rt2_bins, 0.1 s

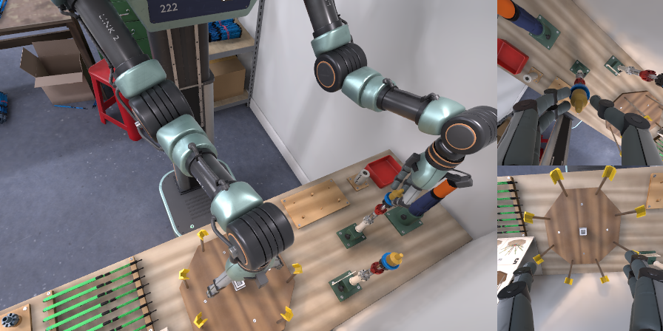R 611 -110 1038, 0 0 -100, 0 100 0, 126, tips 0 -75 146, 12 74 147, -12 74 147. L 608 302 1074, -1 0 -100, 58 -82 0, 28, tips 0 23 145, 12 -22 146, -12 -21 146. Base. Camera 709 -212 1633, -47 32 -82, 44 89 9

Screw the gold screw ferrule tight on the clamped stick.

0 128 128 128 128 128 128 0 128 128 128 128 128 128 128 128 128 128 128 128 129 128 166 215 128 128 128 128 128 128 128 128 128 128 128 128
